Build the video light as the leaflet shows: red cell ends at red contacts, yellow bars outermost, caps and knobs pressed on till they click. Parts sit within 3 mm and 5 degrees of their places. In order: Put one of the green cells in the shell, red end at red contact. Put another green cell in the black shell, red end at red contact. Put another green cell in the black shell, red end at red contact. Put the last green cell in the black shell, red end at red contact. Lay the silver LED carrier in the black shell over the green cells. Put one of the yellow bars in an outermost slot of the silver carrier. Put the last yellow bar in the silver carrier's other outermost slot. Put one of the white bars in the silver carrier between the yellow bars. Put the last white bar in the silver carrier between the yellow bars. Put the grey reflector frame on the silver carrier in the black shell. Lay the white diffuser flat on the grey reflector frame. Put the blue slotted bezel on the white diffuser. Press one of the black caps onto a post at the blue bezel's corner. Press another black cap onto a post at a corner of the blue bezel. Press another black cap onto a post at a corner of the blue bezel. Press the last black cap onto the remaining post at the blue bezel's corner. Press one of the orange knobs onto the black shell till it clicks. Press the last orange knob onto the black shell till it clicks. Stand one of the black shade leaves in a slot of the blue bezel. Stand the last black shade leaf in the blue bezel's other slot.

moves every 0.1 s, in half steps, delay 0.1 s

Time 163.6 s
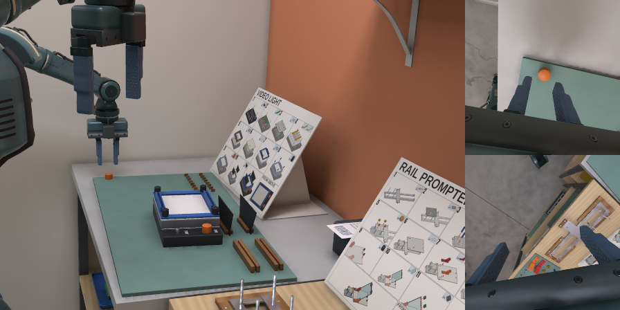C516 R461550468500600499537501593110e421525413 L420644706501600501596499527034e365557664

L502524501
L503536503498500500500
L503538503
L502536501
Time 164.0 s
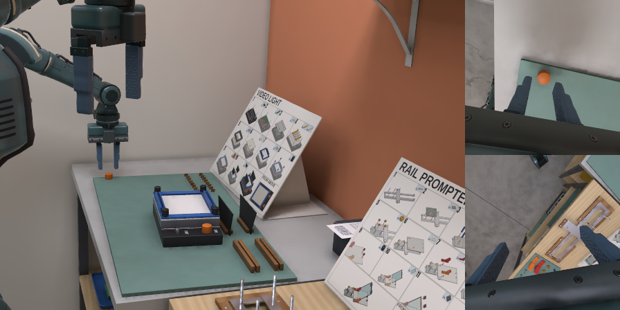C516 R461550468500600499537501593110e421525413 L421648706501600501596499527034e368558665

L500530500
L500520500
hold
hold
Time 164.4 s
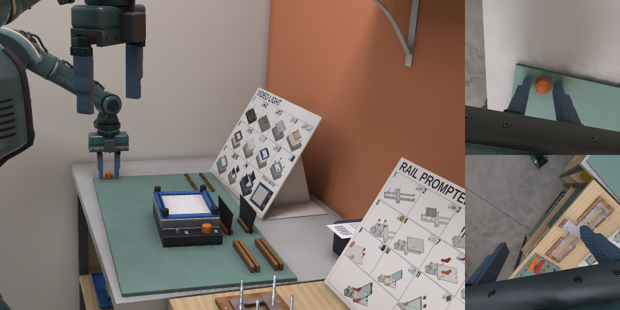C516 R461550468500600499537501593110e421525413 L421655706501600501596499527034e372559666

hold
L500500500500500500466
hold
hold
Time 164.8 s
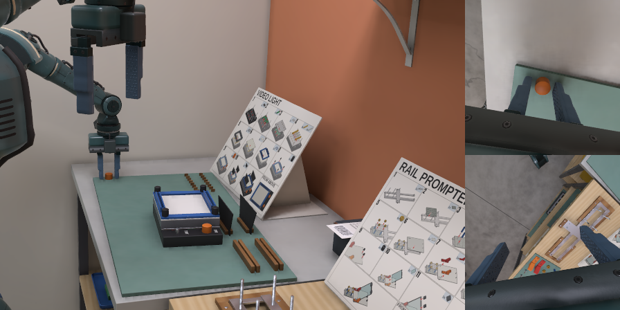C516 R461550468500600499537501593110e421525413 L421655706501600501596499527028e372559666

hold
hold
hold
L500486500
L500460500
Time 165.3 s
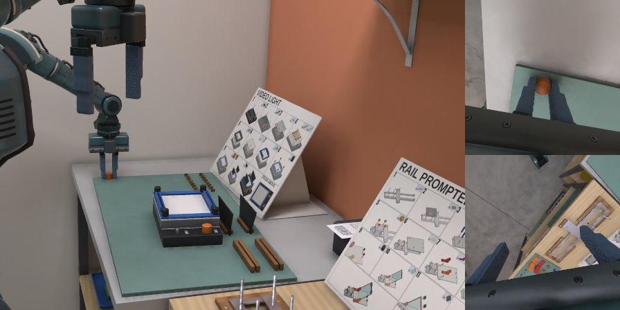C516 R461550468500600499537501593110e421525413 L421655706501600501596499527020e371559666

L506432490
L513412476
L522410457500502502500
L533420436
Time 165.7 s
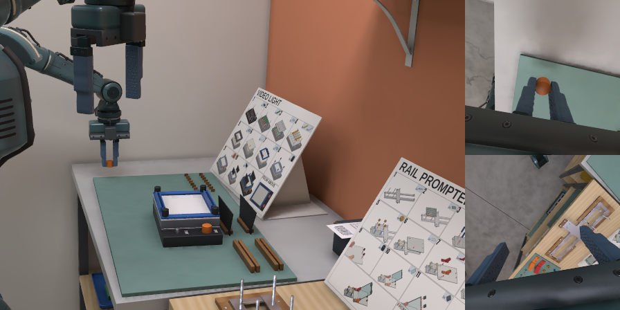C516 R461550468500600499537501593110e421525413 L422642704501600501596499527020e365557664

L543436419500502500500e484498496
L547450410e496504499
L548462405498502500500e507506502
L549470401
